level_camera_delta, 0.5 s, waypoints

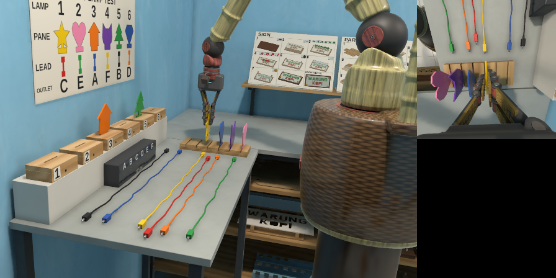R 21 346 1506, 0 100 0, -97 0 24, 4. Base. Camera 471, 2 27 96, 100 -6 0

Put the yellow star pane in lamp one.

R405463333499499500496 B500500500
